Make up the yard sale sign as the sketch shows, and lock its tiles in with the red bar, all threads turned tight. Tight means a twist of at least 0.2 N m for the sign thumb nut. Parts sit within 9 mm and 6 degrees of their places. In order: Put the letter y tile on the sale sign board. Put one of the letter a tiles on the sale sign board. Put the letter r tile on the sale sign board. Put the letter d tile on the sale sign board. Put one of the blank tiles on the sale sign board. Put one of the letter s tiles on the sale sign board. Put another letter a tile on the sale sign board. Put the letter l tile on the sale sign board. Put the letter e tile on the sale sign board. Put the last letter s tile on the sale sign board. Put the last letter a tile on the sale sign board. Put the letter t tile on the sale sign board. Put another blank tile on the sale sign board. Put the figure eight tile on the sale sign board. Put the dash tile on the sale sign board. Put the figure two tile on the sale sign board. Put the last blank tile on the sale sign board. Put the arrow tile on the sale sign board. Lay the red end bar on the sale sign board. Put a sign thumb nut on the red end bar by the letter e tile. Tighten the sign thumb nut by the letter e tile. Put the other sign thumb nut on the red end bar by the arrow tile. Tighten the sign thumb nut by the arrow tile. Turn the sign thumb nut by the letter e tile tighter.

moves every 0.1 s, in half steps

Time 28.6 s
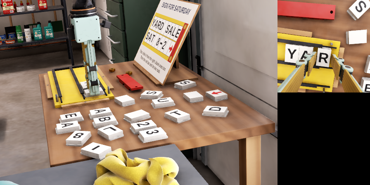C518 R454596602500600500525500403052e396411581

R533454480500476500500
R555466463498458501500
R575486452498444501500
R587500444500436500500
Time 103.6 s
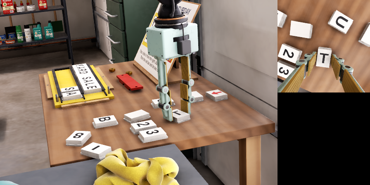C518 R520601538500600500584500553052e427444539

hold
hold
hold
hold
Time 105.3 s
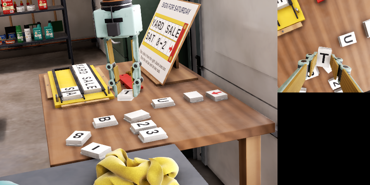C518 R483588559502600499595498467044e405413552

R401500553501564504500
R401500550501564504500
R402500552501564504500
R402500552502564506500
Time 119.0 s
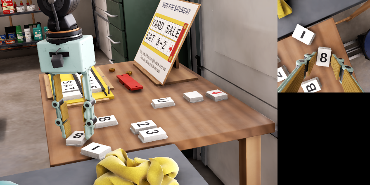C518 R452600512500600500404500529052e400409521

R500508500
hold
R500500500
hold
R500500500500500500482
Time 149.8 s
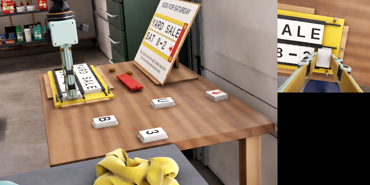C518 R436598598500600500525500403044e390405581

hold
R500502500500500500510
R500502500500500500508
hold
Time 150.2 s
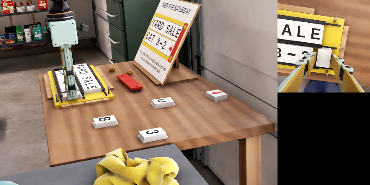C518 R436598598500600500525500403054e391405581

hold
R500496500
R500482500
R504466499500502500500
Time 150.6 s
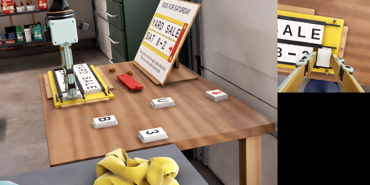C518 R436596598500600500525500403052e390405580

R525458495500508500500
R550460491500518500500
R582478485498528501500
R604494483498536501500
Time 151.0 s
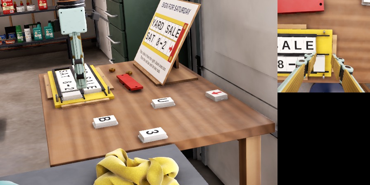C518 R449589595500600499509499400052e389403577

R616504482500540500500
R618500481502542499500
R618502481500542497500
R617502479499540496500
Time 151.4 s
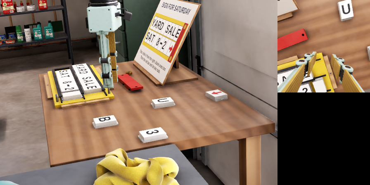C518 R474589591498600500478499403052e401413572

R618502481499540496500
R618502481499540496500
R618504481499540496500
R617502479499540493500
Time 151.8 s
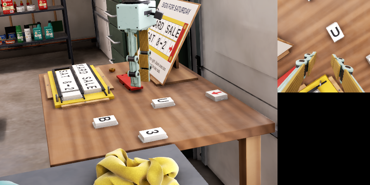C518 R499589587497600500450498414052e412425569

R618502481499540493500
R616502482500542494500
R618504481500542494500
R617504479500540494500
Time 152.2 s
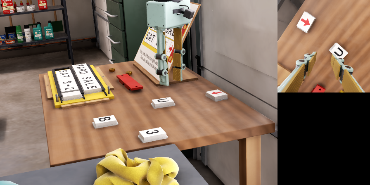C518 R524588582497600500425498433052e424442565

R614504482499538493500
R609506483499536493500
R598504485500534494500
R586506487500530494500
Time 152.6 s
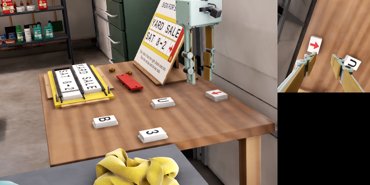C518 R545588578497600500410498456052e435465562

R573510490500524494500
R554526493499518496500
R536538493499512496500
R519536497
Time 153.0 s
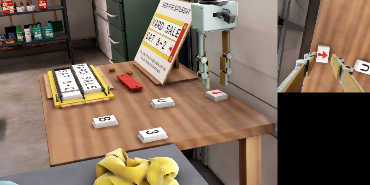C518 R555594577498600500406498467052e441486561

R506522500
R503510503
R501504502
hold
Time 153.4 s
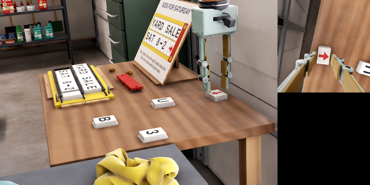C518 R555596577499600500406499466052e442487561

hold
R502510499
R500522497
R500526497
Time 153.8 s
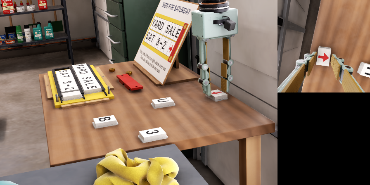C518 R555599576499600500406499466052e442488561

R500518500
R500510500
hold
hold
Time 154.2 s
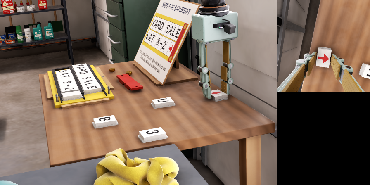C518 R556601576499600500406500466052e442489561

hold
R500500500500500500482
hold
hold
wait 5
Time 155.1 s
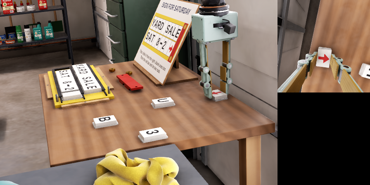C518 R556600576499600500406500466044e442489561

hold
hold
R500492500
R500474500
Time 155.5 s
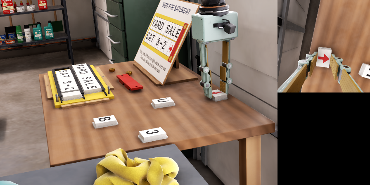C518 R556600576500600500406500466044e442488561

R487458500500494500500
R463452503500486500500
R440454504500478500500
R420464502500472500500
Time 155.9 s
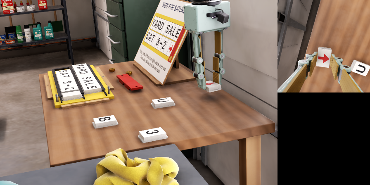C518 R549591577501600500410501457044e437470561

R408472503500468503500
R398482503498464504500
R389492505498460504500
R382498506500458506500
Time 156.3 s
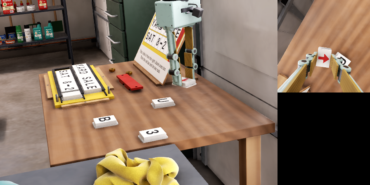C518 R527588578503600500424502435044e425442562

R378498504498456507500
R376498506498454507500
R376500506498454507500
R376500503498456507500
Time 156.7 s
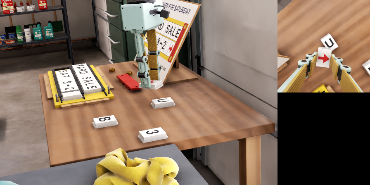C518 R500588579503600500451501413044e412423564

R376500503499456508500
R376500506499454508500
R376500506498454507500
R378500504500456506500
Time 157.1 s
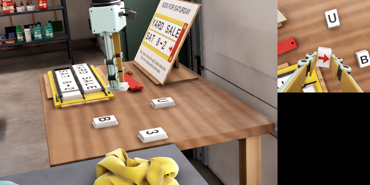C518 R473588580502600500483500401044e400410565

R378500504500456506500
R383500505498458507500
R395500506498460507500
R419512503500468506500
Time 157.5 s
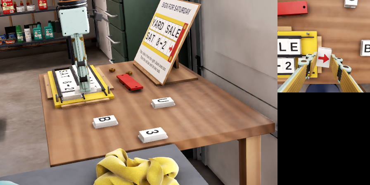C518 R448587581503600500515499401044e389400567

R444530503500480506500
R472540501500490506500
R490538501
R500526500
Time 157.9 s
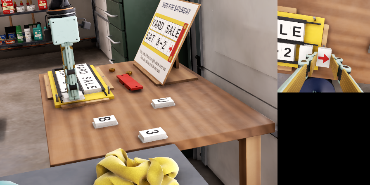C518 R440594582500600500525499403044e391403569

hold
R500500500
hold
hold
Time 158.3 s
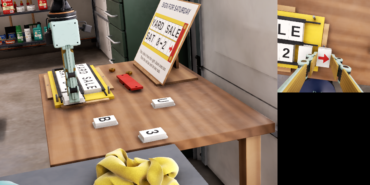C518 R440596582500600500525500403044e393404569

R500504500
R500508500
R498510510
R494506524
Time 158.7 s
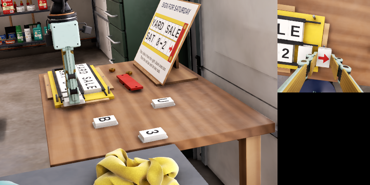C518 R440597583500600500525500403044e393405570

R490504540
R486504554500498500500
R484504561
R482504562
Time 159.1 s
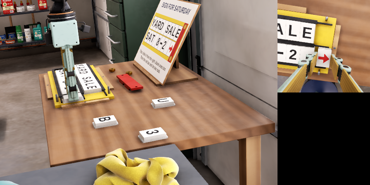C518 R437597593500600499525499403044e391405578

R484504555
R488504542
R492504525
hold
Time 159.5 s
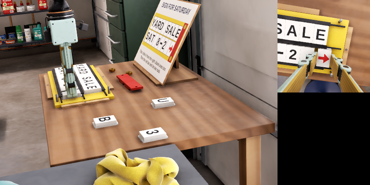C518 R435597602500600499525499403044e389405584

hold
R500504500500500500510
R500504500500500500500
hold
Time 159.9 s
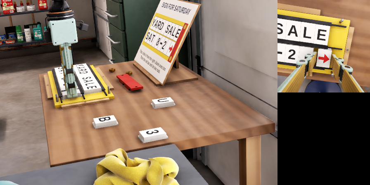C518 R435598603500600499525499403054e390406584

hold
hold
R499490498
R499476498
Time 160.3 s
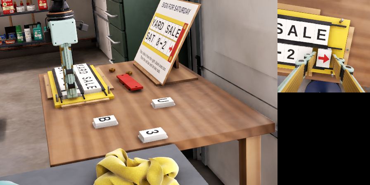C518 R435597602500600500525500403054e389405584

R503470485
R509478464
R518492438
R523506420
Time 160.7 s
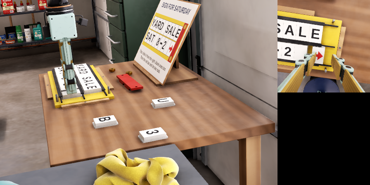C518 R436593595500600500525500403054e388402578

R520518431
R509528464
R499524498
R492512525
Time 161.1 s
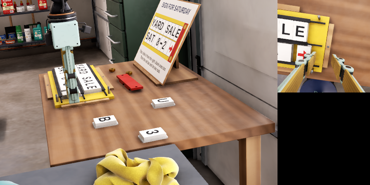C518 R439598586499600501525501403054e393405572

R490502535
R494502526
R496502514
hold
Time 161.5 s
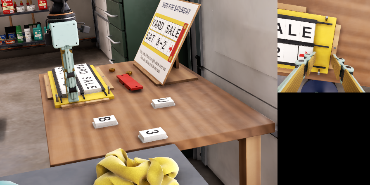C518 R437598591500600499525499403054e392405577

hold
R500496500
R500482500
R503466503500504500500
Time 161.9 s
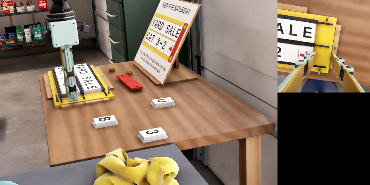C518 R437596591500600500525500403054e391404576

R520458517500518500500
R541462536500536500500
R562480555500556500500
R576494567501570502500
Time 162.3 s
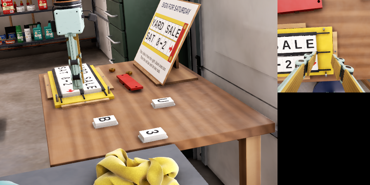C518 R445589598500600500500500400054e388403578

R582502572501576502500
R582502572500576500500
R582502572500574497500
R584502573502574496500
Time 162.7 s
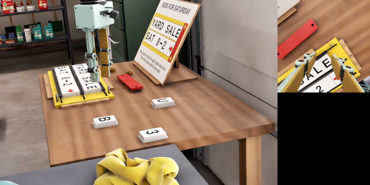C518 R463589613498600498446498416054e396412586

R582502572502574496500
R579502572502572496500
R571506565503566495500
R553518547503550495500
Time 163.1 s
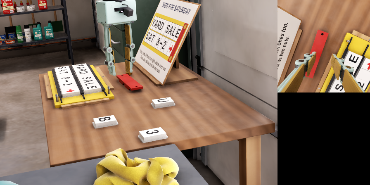C518 R480589628498600499410497456054e403424594

R535530528503530495500
R517532514503514495500
R504524505
R500514500
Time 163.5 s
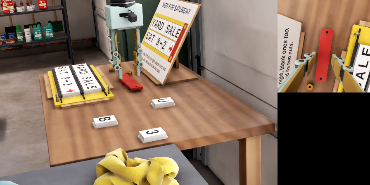C518 R484595632499600499405499470054e406430596

hold
hold
hold
R498514501
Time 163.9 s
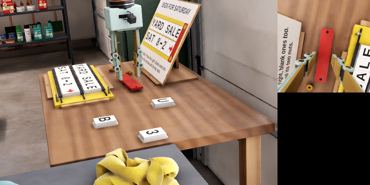C518 R484595632500600500405500469054e406430596

R498526501
R498522501
R500506500500500500500
hold
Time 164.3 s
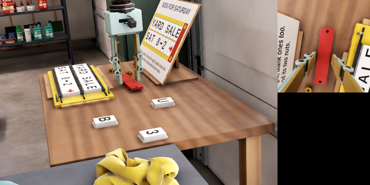C518 R484599632500600500405500469054e408432597

hold
R500500500500500500479
hold
hold
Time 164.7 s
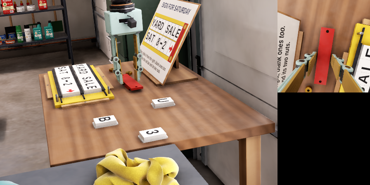C518 R484599632500600500405500469046e408432597

hold
hold
hold
R498498501
R500482500
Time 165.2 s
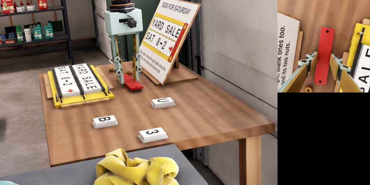C518 R484599632500600500405500469043e407432597

R497466497500496500500
R484452485500482500500
R468450469500464500500
R450452451500446503500
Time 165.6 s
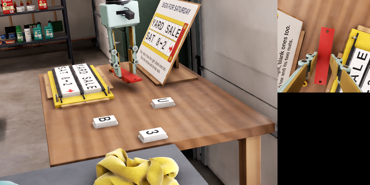C518 R481590629501600500410501456043e402423594

R438456440498432504500
R434472435498426504500
R434486435497426503500
R434500435497424503500
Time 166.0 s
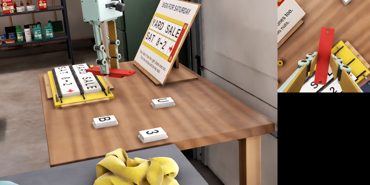C518 R467584616501600501445501416043e394410585

R433500436497424503500
R436500437497426505500
R437498438497428505500
R442502444497436503500
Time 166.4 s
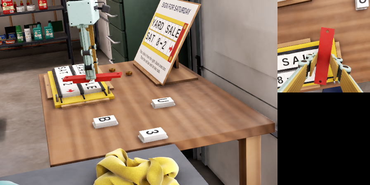C518 R453584602501600501499501400043e388402578

R457512458497452503500
R472524474497470503500
R490534488497486503500
R497532497
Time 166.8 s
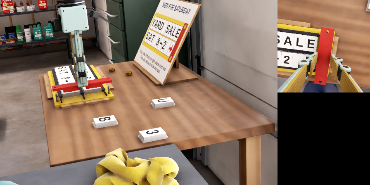C518 R446588596500600500525500403043e389402576

R501520502
R500504500500500500500
hold
hold
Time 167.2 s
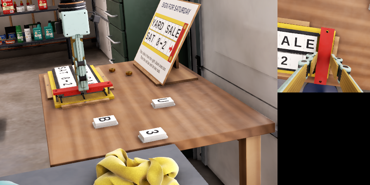C518 R446591596500600500525500403043e390404577

R500502500
R500506500
R500508500
R500508500
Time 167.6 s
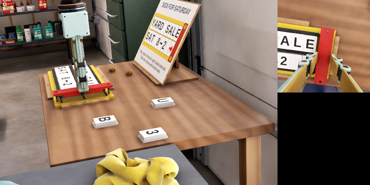C518 R446592596500600500525500403043e391404577

R500512500
R500516500
R500514500
R500510500
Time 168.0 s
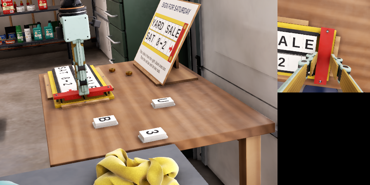C518 R446595596500600500525500403043e393406578

hold
hold
hold
hold
R500500500500500500510
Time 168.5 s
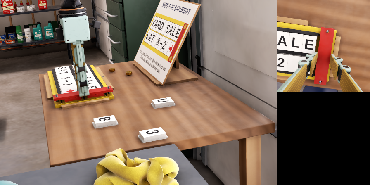C518 R446595596500600500525500403043e393407578

R500500500500500500509
hold
hold
R500500500
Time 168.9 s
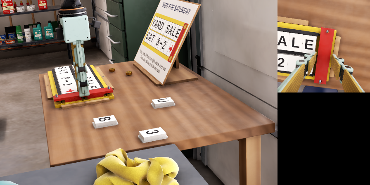C518 R446595596500600500525500403052e393407578

R498484501
R500468503500498500500
R507468515500484500500
R519480534500464500500
